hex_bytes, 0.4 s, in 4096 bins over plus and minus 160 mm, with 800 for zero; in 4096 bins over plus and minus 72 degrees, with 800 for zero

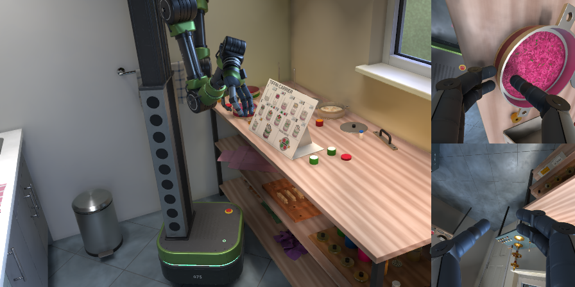R 45 529 1252, 22 87 -45, 46 31 83, 36, tips 0 -27 145, 12 26 147, -12 26 147. L 17 923 2266, 29 95 5, 94 -30 17, 19, tips 0 18 146, 12 -18 147, -12 -18 147. Base. Camera 1762, -4 45 89, 100 9 0

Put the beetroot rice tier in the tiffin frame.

800800800800800800B6E8008008008008008008008008007FF7E185F800800800D8D800800800800800800800800800800800800
